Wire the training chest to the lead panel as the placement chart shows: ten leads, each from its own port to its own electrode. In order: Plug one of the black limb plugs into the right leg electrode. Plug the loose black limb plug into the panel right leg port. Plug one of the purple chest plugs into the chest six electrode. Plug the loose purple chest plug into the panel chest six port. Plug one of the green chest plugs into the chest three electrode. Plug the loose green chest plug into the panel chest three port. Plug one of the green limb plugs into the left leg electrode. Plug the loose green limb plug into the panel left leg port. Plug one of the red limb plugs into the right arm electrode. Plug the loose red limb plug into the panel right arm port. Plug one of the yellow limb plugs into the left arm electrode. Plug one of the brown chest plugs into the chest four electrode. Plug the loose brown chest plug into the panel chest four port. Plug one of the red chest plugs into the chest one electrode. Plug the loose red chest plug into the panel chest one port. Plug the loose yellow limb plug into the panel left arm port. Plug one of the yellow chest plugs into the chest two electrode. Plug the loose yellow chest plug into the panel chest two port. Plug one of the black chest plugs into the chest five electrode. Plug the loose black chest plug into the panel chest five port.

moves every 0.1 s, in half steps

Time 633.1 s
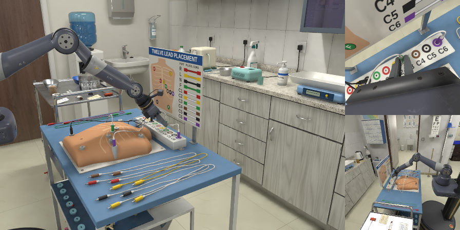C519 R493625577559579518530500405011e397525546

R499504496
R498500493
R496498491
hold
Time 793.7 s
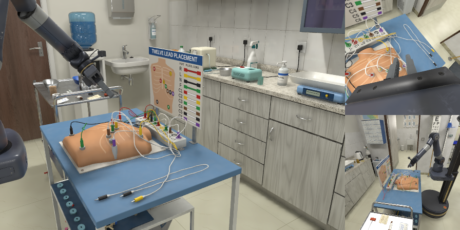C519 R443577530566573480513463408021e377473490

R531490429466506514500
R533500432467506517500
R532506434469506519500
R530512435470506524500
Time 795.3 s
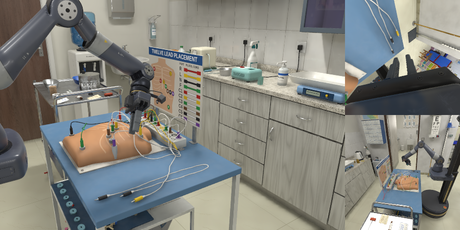C519 R468595480490572431551444435021e419498489

R524544450506508536500
R522546450510506535500
R522548452513506534500
R520552451515506532500
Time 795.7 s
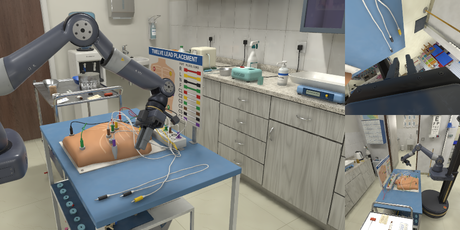C519 R473606469467570437560464429021e432511482

R519554453517504531500
R519558455519504531500
R517560461520502527500
R512560466519502523500
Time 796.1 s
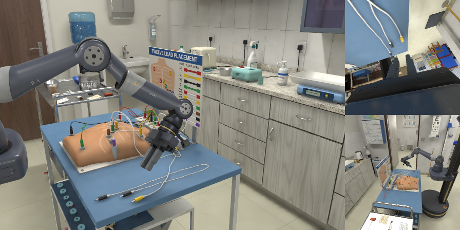C519 R478620459447568449563492423021e442529474

R508554473515502516500
R504546484508502508500
R500534492
R499516498
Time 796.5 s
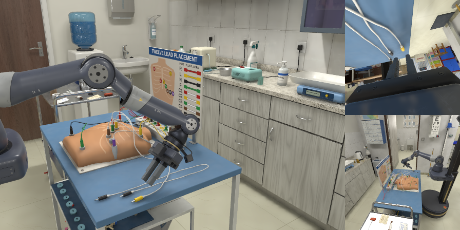C519 R479629456442567454563500422021e445541470

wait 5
R498500500
hold
hold
R498498501
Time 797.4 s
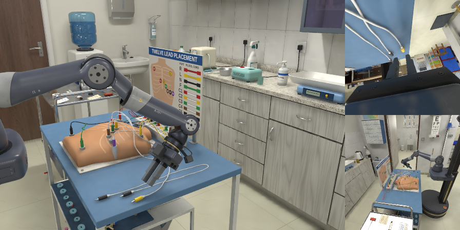C519 R479630456442567454563500422021e445541470

hold
R497500497
R487506487500500502500
R477514476497500503500
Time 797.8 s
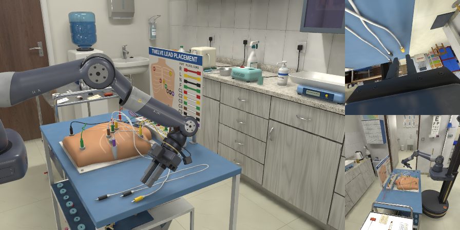C519 R477631455442566453563500422021e445541470

R470524470494502507500
R470532470492504508500
R480532481494502507500
R489528493
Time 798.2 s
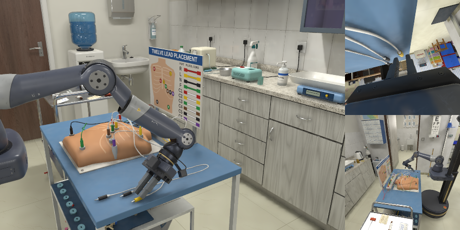C519 R473637450438561451561500421021e446545468

R496518499
R498510500
R498508500
R498506500500500500479
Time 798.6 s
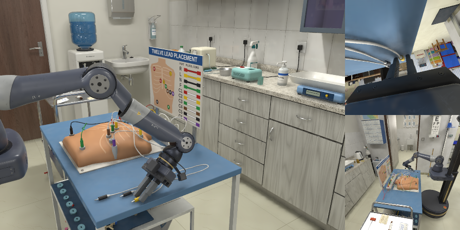C519 R472640450438561451562500421021e446548468

hold
hold
hold
hold
hold
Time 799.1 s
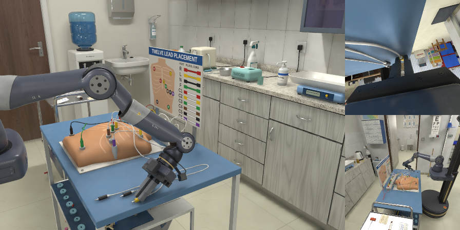C519 R473640450438561451562500421011e446548468

R498480501501500496500
R497456503502500492500
R499430512501498486500
R501418523502496482500
